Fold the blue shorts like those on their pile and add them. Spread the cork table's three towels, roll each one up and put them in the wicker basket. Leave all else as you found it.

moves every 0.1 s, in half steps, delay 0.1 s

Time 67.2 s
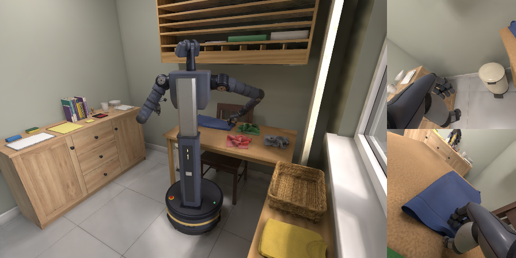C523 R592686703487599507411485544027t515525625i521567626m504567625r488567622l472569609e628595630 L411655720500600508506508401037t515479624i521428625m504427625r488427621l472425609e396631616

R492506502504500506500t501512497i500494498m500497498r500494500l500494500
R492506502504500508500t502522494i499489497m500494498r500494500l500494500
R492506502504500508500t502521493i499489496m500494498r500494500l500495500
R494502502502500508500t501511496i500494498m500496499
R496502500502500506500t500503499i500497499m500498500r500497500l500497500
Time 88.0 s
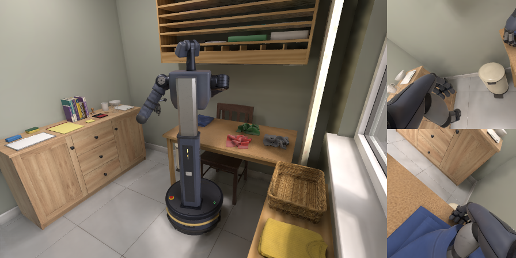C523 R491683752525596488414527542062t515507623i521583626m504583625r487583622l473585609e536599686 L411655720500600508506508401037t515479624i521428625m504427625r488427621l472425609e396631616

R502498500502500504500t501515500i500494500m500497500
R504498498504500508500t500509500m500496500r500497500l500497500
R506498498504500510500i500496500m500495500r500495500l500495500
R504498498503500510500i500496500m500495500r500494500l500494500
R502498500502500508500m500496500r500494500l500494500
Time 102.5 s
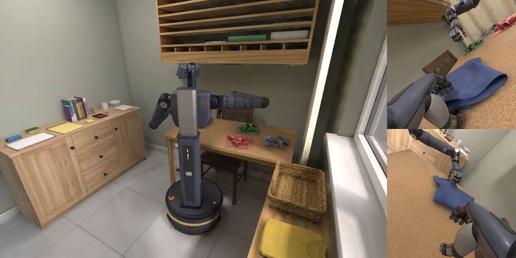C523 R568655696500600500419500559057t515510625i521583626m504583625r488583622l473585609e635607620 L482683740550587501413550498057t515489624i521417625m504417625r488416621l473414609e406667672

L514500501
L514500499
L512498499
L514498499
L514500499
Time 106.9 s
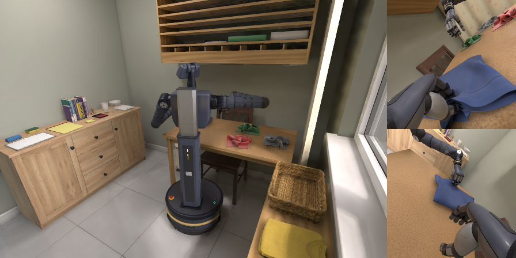C523 R568655696500600500419500559057t515510625i521583626m504583625r488583622l473585609e635607619 L490684740541591501409541498007t514468625i521445627m503447628r487446621l472449610e410666676

Lt501488497m501507497r500507500
Lt502477492i499512495m501511496
Lt504466486i498517492m501513494
Lt504464484i497519491m501513493
L500500500
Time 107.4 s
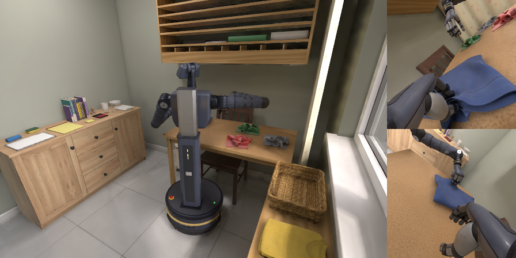C523 R568655696500600500419500559057t515510625i521583626m504583625r488583622l473585609e635607619 L490684740541591501409541498004t515466625i520447626m505448627r487452622l473451610e410666676

L498494502t504466485
L498488504
L498484506i496518492
L496482506
L496482504
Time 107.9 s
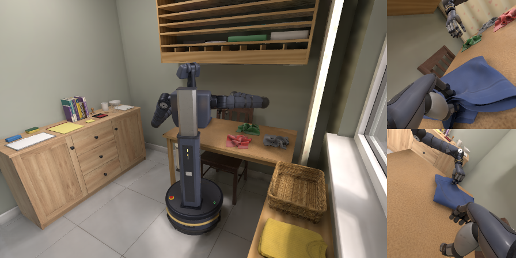C523 R568655696500600500419500559057t515510625i521583626m504583625r488583622l473585609e635607620 L490681741541591501409541498004t516466625i522447626m507448627r487453622l473451610e409665677

L498482504i499520491
Li499520491
L498496502
hold
hold
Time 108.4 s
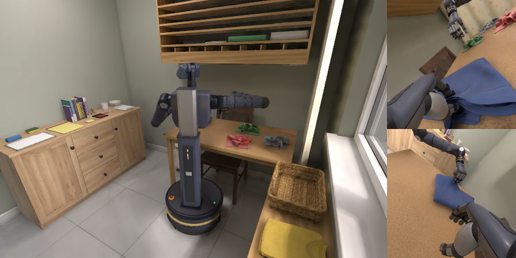C523 R568655696500600500419500559057t515510625i521583626m504583625r488583622l473585609e635607620 L489678742541591501409541498004t516466625i522447626m507448627r487453622l473451610e409664678

hold
L498500508500506500500
L499500514500512500500
L499498518500514500500
L497498518500516500500
L497498518500516502500
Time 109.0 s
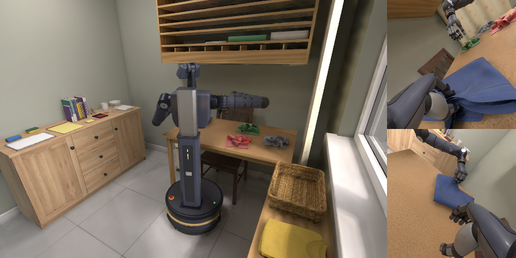C523 R568655696500600500419500559057t515510625i521583626m504583625r488583622l473585609e635607620 L489678744541591498409541505004t516466625i522447626m507448627r487453622l473451610e412662682

L497498516500514502500
L499498518500514500500
L499498518500514500500
L499500518500514500500
L503502516500514500500
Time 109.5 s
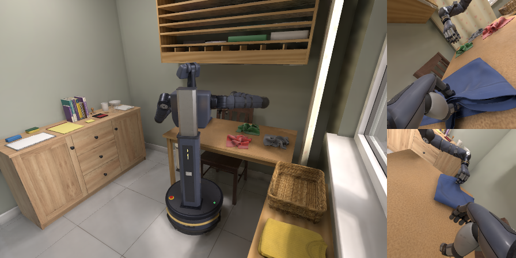C523 R568655696500600500419500559057t515510625i521583626m504583625r488583622l473585609e635607619 L488678749540591492410540517003t516466625i522447626m507448627r487453622l473451610e417658690

L505504518500514500500
L505504518502514502500
L505504518502514502500
L503502518500514500500
L503502516500514500500
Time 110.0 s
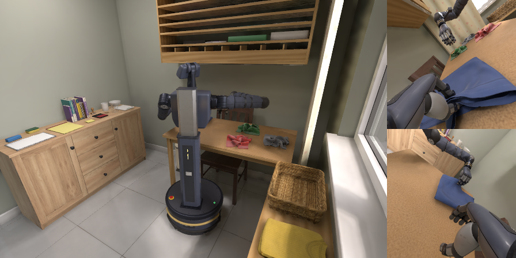C523 R568655696500600500419500559057t515510625i521583626m504583625r488583622l473585609e635607620 L489679753538592488413540529003t517465625i522447626m507448627r487453622l473451610e424652697

L503504516500512500500
L503502510500508500500
hold
hold
hold
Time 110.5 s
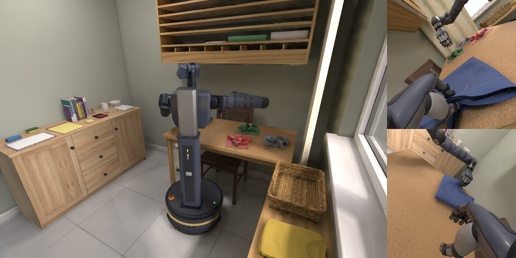C523 R568655696500600500419500559057t515510625i521583626m504583625r488583622l473585609e635607620 L490680756537591484416541537003t517465625i522446626m507448627r487453622l473451610e430647703

L500504502500500498500
L502508504498500496500
L502510504498500494500
L502510502498500494500
L500510502498500494500
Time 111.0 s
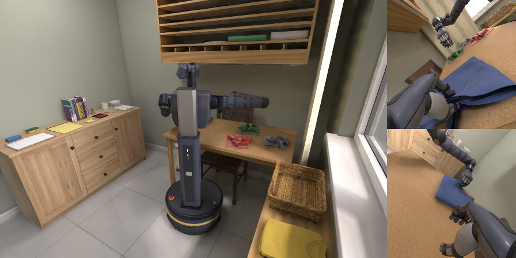C523 R568655696500600500419500559057t515510625i521583626m504583625r488583622l473585609e635607620 L490681757540590483417543536003t517465625i522446626m507448627r487453622l473451610e431647703

L500510504498500496500
hold
L502502500500500498500
hold
L500500500500500500500
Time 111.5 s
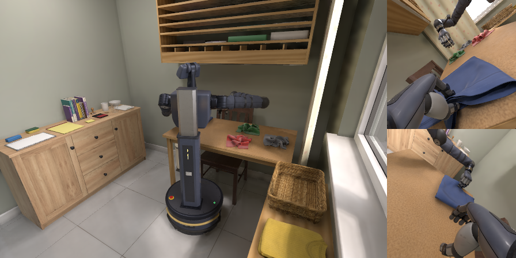C523 R568655696500600500419500559057t515510625i521583626m504583625r488583622l473585609e635607620 L491683757543589482419547536003t517465625i522446626m507448627r487453622l473451610e432647703

Li498519491
Lt500479492i498509496m497504497r499492501l498494501
L498498502t499503498i501489500m498485500r499476503l497479502
Lt499520500i501476500m499476499r499472501l499471500
L498496500t499524500i501480499m500473499r500477499l501478499
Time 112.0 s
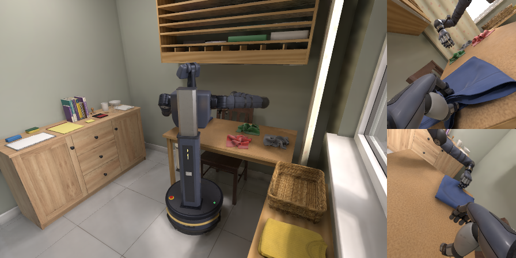C523 R568655696500600500419500559057t515510625i521583626m504583625r488583622l473585609e635607620 L491683757543588482419547536011t516465624i520440626m504440627r486438624l470437612e433647704

L498496500t499523499i500483498m499485498r502489498
Lt499514499i501493499m499494499r501494499l502493499
L498498502t499502500r501497499
L496498502t500497501
L490496504t500495501
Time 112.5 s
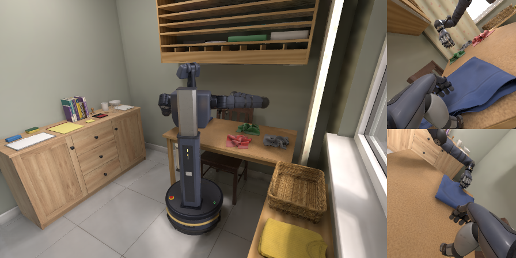C523 R568655696500600500419500559057t515510625i521583626m504583625r488583622l473585609e635607619 L490682758543588482419547536057t515491624i521419625m504420625r487420622l473417610e432646704

L484494507500500502500i500501500
L482492507502500504500
L482492507
L480494507500500502500
L480492507500498504500
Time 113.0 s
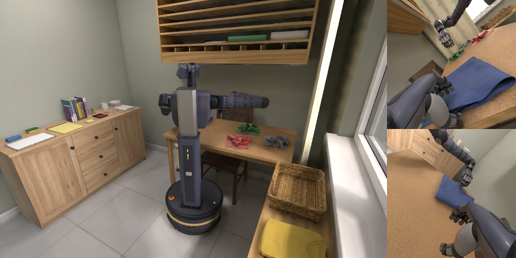C523 R568655696500600500419500559057t515510625i521583626m504583625r488583622l473585609e635607620 L486680759541589482418545536052t515487625i521420625m504419625r488419621l473417610e431644705

L480482501502494508500
L478470493504488510500
L475464487505484512500
L475462487505484512500
L477464489503486510500
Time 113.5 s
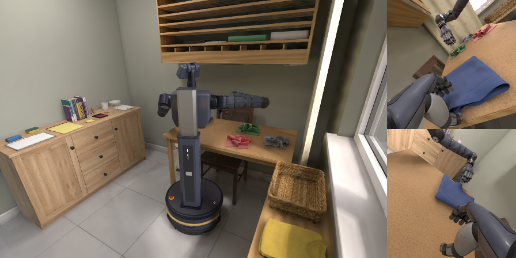C523 R568655696500600500419500559057t515510625i521583626m504583625r488583622l473585609e635607620 L480674759534593489411536529052t515487625i521420625m504419625r488419621l473417610e422647701

L479468489503486510500e457500486
L488480493
hold
hold
L502500500500500500500
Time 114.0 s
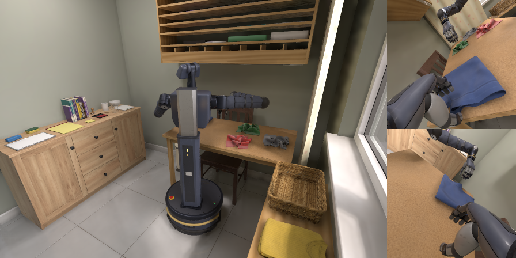C523 R568655696500600500419500559057t515510625i521583626m504583625r488583622l473585609e635608620 L476668757530595493408531523052t515487625i521420625m504419625r488419621l473417610e414647698

hold
hold
hold
Le488488503
L500500502e478478503
Le476474505
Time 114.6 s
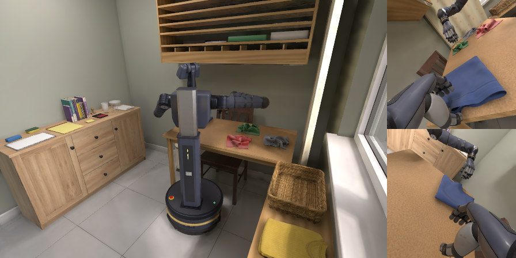C523 R568655696500600500419500559057t515510625i521583626m504583625r488583622l473585609e635608620 L476668757530595493408531523052t515487625i521420625m504419625r488419621l473417610e413646698

Le476474505
R498502502t500498500i500502500m500503500r500503500l500503500 L500498496500496500500t500506500i500494500m500494500r500494500l500494500e472480497
R495502512500498502500 L501494484500484502500t500507500i500493500m500493500r500493500l500495500e461494482
R489504521 L505490472498474506500
R487504525500496502500 L506488466498470506500l500499500
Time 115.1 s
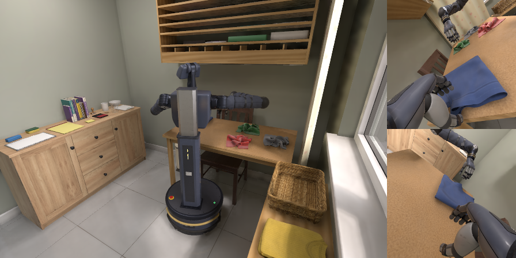C523 R568655697499600500419499558060t515509625i521584626m504585625r487585622l472588609e635608621 L476668756529595495406530518061t515491625i521415625m504415625r487415621l472412609e405641697

R489506525 L506488466498468506500
R491506524502496502500 L506488466498468506500
R489504525502496502500 L508486468500470504500
R489504525502496502500 L508486468500470504500l500499500
R489504525502496502500 L506488468498470506500
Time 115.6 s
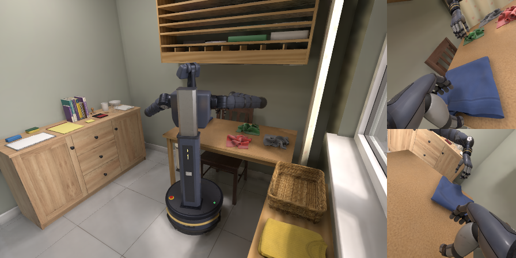C523 R564656704498600501417498555061t515509625i521585626m504586625r487586622l472588609e634610629 L478664747524597502403524490066t515494625i521413625m504413625r487412621l472411609e393641688

R489506525 L506488468498470506500
R489506525500496502500 L508488468498470506500
R489504525502496502500 L508488468498470506500
R489504525502496502500 L510490467498470504500
R489504529 L521496473500470502500
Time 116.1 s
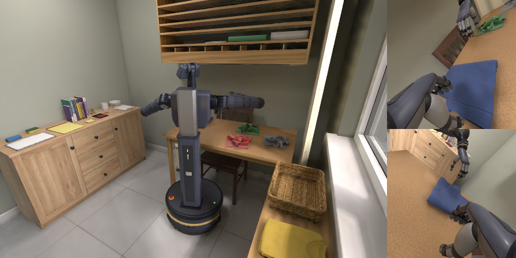C523 R561658711496600502415495552061t515509625i521585626m504586625r487586622l472588609e632613636 L480661738517598506409518462066t515494625i521413625m504413625r487412621l473411609e387638684

R488504531500496502500 L529500477500470502500
R488504533502496502500 L533502478498468502500
R490506533502496502500 L533502478498468500500
R490506533 L533502478498470500500
R488504533500496500500 L533502478500470500500
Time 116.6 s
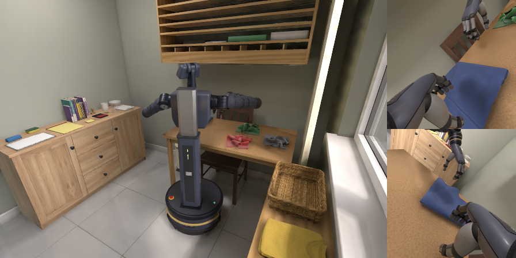C523 R558659719494600503413494549061t515509625i521585626m504586625r487586622l472588609e628615644 L487661732513599510424516437066t515494625i521413625m504413625r487412621l473411609e391642685

R488504533502496502500 L533502478500470500500
R490504533502496502500 L533504478498470502500
R490506531 L533502478498470502500
R488504531500496502500 L533502478500470500500
R488504533502496502500 L533502478500470500500e565522521
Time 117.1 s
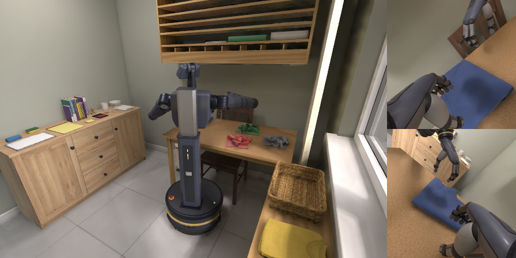C523 R555661728493600503412492546061t515509625i521585626m504586625r487586622l472588609e624617652 L495662726509599512445515418066t515494625i521413625m504413625r487412621l473411609e404651689

R488506533502496500500e483500527 L533502478500470502500
R490506533502496500500 L533502478498470502500
R490504533502496502500 L533502478498470502500
R488506531 L533502478500470502500
R487504529500498502500 L533502478500470500500e569498519
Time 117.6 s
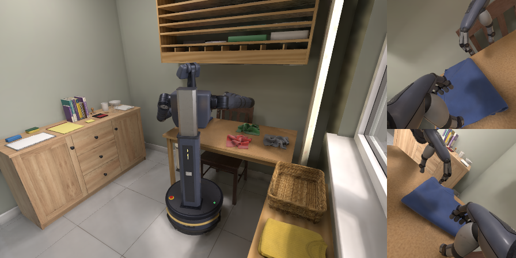C523 R552662737492600504410491543061t515509625i521585626m504586625r487586622l472588609e619619660 L504662720505599513470514406066t515494625i521413625m504413625r487412621l473411609e423657694

R489504527500496502500 L531502480498474500500e544452548
R491502524 L529498483498480500500e526390583
R491506522502498500500 L523504487498478502500e527358589
R491514522502498502500 L524516493500472502500e541374566
R491522522502498504500 L530522496500470500500e562402539
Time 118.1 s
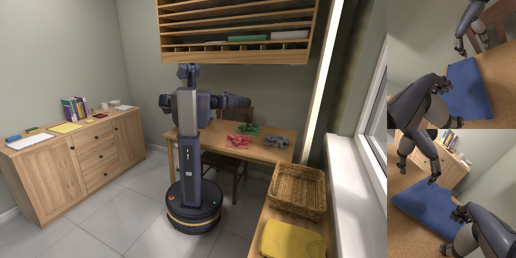C523 R549663745490599504409490540061t515509625i521585626m504586625r487586622l472588609e614620666 L512663715501599514494514401066t515494625i521413625m504413625r487412621l473411609e436638709

R489526525502498504500 L534524496500470500500e573424522
R487526525502498504500 L534524496500470500500e573440512
R487526525502498504500 L534524494502470500500e576456502
R489524525502498504500 L534522494502470500500e574462496
R489524525502498506500 L534522494502472500500e572470490
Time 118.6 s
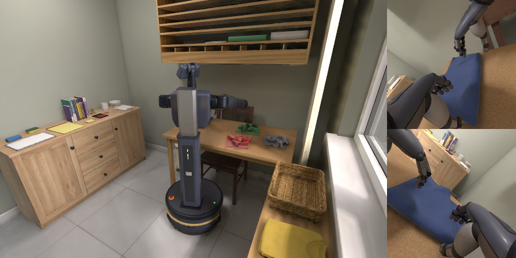C523 R546670751486599505409486538061t515509625i521585626m504586625r487586622l472588609e608625671 L521670714497599515522516404066t515494625i521413625m504413625r487412621l473411609e455619715

R491520520502498504500 L528518497502476500500e559486487
R495512510 L516510497500486500500e530496492
R498502502502500500500
hold
hold
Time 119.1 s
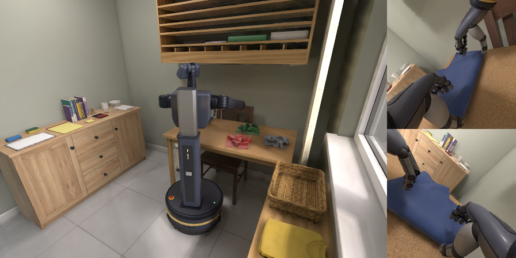C523 R544674755484598506409483537061t515509625i521585626m504586625r487586622l472588609e603627673 L526674714494599515538517409066t515494625i521413625m504413625r487412621l473411609e467615712

R496516504 L498518504e494520498
R494532506 L496536508
R490540506500498500500 L494544508500502500500
R492538504 L494538508
R494528502 L496530504
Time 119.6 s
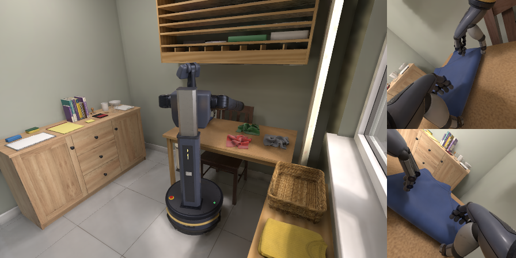C523 R543680756484598506409482536061t515509625i521585626m504586625r487586622l472588609e601630674 L526680715494599515537517409066t515494625i521413625m504413625r487412621l473411609e465619712

R500520500 L500520500
R500516500 L500516500
R500514500 L500514500e500516496
R500508500 L500510500e500516496
hold
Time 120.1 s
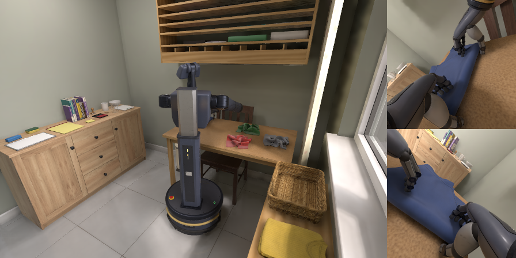C523 R542686757483598506408482536061t515509625i521585626m504586625r487586622l472588609e599633674 L525686716494599516537517409066t515494625i521413625m504413625r487412621l473411609e465623711

hold
Rt500499500 L500504500500500502500
Rt500504500i500496500m500496500r500496500l500496500 Lt500497500i500505500m500504500r500505500l500502500
R498504502502500502500t500505500m500495500r500495500 L498504502t500496500m500505500l500503500
R494504502502500504500i500496500m500495500r500495500l500496500 L496504504504500502500i500505500m500505500r500505500l500502500
R492504502502500504500t500505500i500495500m500495500r500495500l500496500 L496504506t500496500i500505500m500505500r500505500l499499499
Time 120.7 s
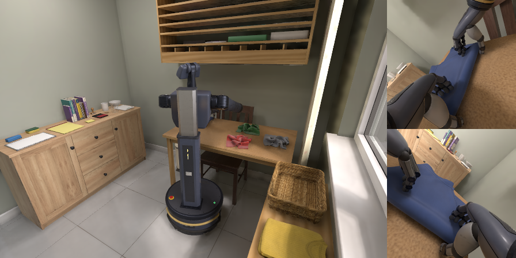C523 R542686757483598507409482536056t515511624i521581626m504582625r487582622l473584609e599633674 L525686716494599515537517409061t515493625i521417625m504416625r488417621l473416611e465624711

R492504502500500504500t500504500i500495500m500495500r500495500l500496500 L496506508504500504500t500496500i500505500m500505500r500505500l499497498
R494504502500500506500t500504500i500495500m500495500r500495500l500496500 L495506510506500504500t500495500i500505500m500505500r500505500l499497498
R494504502502500506500t500504500i500495500m500495500r500495500l500496500 L494506508506500504500i500505500m500505500r500505500l499492498
R494504502502500506500t500505500i500494500m500495500r500495500l500496500 L494506508506500504500i500505500m500505500r500505500
R494506504502500508500i500494500m500495500r500495500l500496500 L497508510508500504500t500494500i500505500m500505500r500505500e502514496
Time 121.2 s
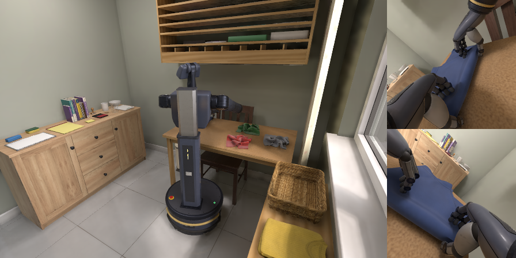C523 R540685757480597509409478536045t515514624i521574626m504574625r488574622l473578609e598635674 L525685717492598519537520409054t515493624i521424625m504423625r488424621l473414610e465623711

R494506504502500508500t500505500i500494500m500495500r500495500l500496500 L495508510508500504500i500505500m500505500r500505500e502520494
R494506502502500508500t500505500i500494500m500495500r500495500l500496500 L495508510508500506500t501494500i500505500m500505500r500505500e502518494
R492508504503500510500i500494500m500495500r500495500l500496500 L495510510510500505500t501493500i500505500m500505500r500505500e510504496
R494508504504500510500t500506500i500494500m500495500r500494500l500496500 L495510510512498505500i500505500m500505500r500505500e516492497
R494508504505500512500t500506500i500493500m500495500r500494500l500495500 L495512510514498507500t501493500i500505500m500505500r500505500e522486497
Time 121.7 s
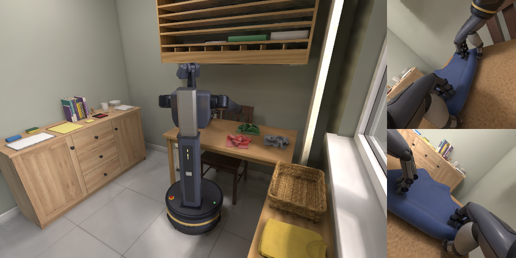C523 R539685758473596511411471535032t515518625i521565626m504566625r488566622l472572609e598637673 L524685718490596525536527411045t514491624i521431625m504431626r488432621l472410609e465625711

R494508504505500514500t500506500i500493500m500495500r500494500l500495500 L495512512514500507500t501493500i500505500m500506500r500505500e524484497
R492510504503500510500t500507500i500493499m500495500r500494500l500495500 L493514512512500507500t501493501i500505500m500506500r500505500e520488497
R492510504500500506500t500507500i500492499m500495500r500494500l500494500 L493514514510498505500i500506500m500506500r500505500e514494497
R492510504t500504500i500492499m500495500r500494500l500494500 L493514512t500494501i500506500m500506500r500505500
R492510504500500502500t500502499i500493499m500495499r500494500l500494500 L493514512t500494500i500506500m500506500r500505500
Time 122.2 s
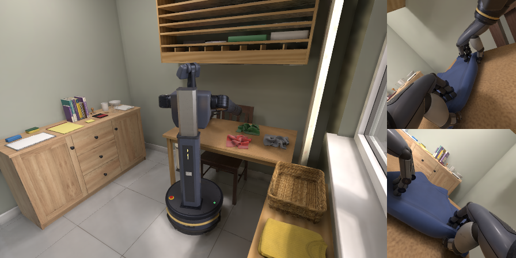C523 R538685758466593514414463534021t515523625i521557626m504560626r487557622l472563610e597640672 L524685720487593534535536414030t515484624i521439626m504440626r488440622l472410609e470621710

Ri500492499m500494500r500494499l500494500 L493514512t500493500i500506500m500506500r500505500
Ri500492498r500494499l500494500 Lt500493500i500507500m500507500r500505500
Rm500495500r500494499l500494500 Lt500494500i500507499m500507499r500505500
Ri500497499m500494499l501494500 Lt500494500i500508498m500508499r500505500
Rm500494500l501494500 Lt500493500i499507498r500505500
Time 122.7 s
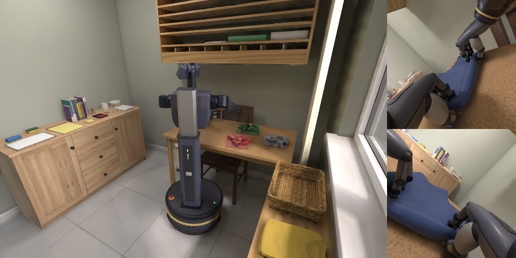C523 R537685759465593514414462534017t515520625i521551626m504553626r487549622l472554610e597640672 L523685721487593534535537414016t515478625i522447626m504447627r488448622l472410609e470621710

Rt500506499m500496499 Lt500492499i499505498m501504498r500505500
Rt501518497i499492497m500496497 Lt501479495i498512496m501507496
Rt502530492i498486494m500493495 Lt502468489i498518492m501510494l500501500
Rt503538488i498481492m501490495 Lt503467488i498519492m501511495
Ri498481491m501490495 Li498519491m501511495l500501500
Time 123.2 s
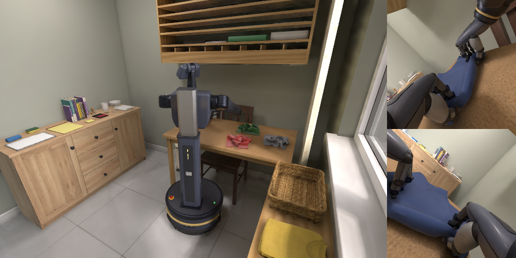C523 R536685759465593514414462534009t517527624i521551626m504551626r487548622l473549610e597640672 L523685721486593535535537414005t516471624i521450625m503451626r487452622l472411609e470621710

Ri499480491m501489495 Ll500502501
R500510504t501532488i499479491m500488495 L496504502t502470488i498519491
R498498504498500496500i498479490 L496494502494502500500
R498488504498500492500m500487494 L494484502492500498500l501499500
R496482504498500492500t502533487e506474510 L494478504492500496500
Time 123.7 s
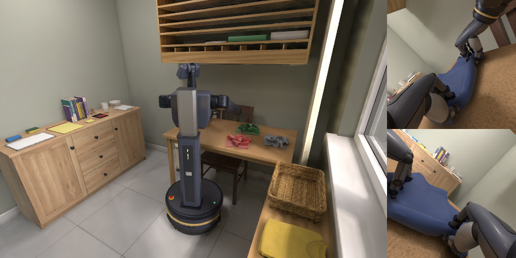C523 R536684759466593513413464534006t517529624i521550625m504550627r487548622l473549610e597639672 L523684722486593533535536413003t516469624i521450625m502452626r487452622l472413610e469620711

R496474504498500494500 L496474502494500496500t502470488
R498472502498500494500t502533487 L496474502494500498500
R498472502498500494500 L496474502494500498500
R498472504498502494500 L496474502494500498500e490476506
R498476504498502494500 L498478502494500498500e492472506
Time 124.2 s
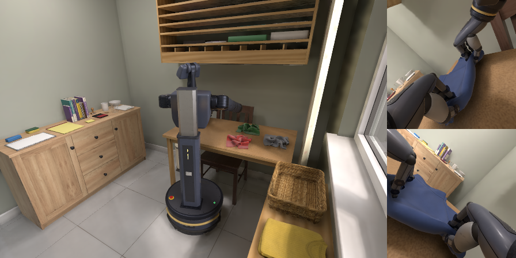C523 R535677760472595511411470535005t517529624i521550626m502549626r487548621l473549610e598634675 L522677722489596527536530411003t516469624i521450625m502452626r487452622l473412610e465616713

R500486502 L498488500
L500496498
hold
hold
R500498500 L498498500
R494484502 L494486502e494476504
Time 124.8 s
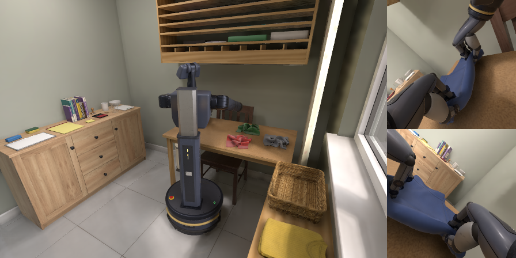C523 R535675760474596510411472536005t517529624i521550626m502549626r487548621l473549610e598631676 L522675723489596526536528411003t516469624i521450625m502452626r487452622l473412610e464613714

R490470506 L488472505e492452506
R486464509e496490506 L486466505e494444504
R486464507e495482512 L484466505e492444502
R486464507 L484466507e492442500
R484464509 L486464507e494446498
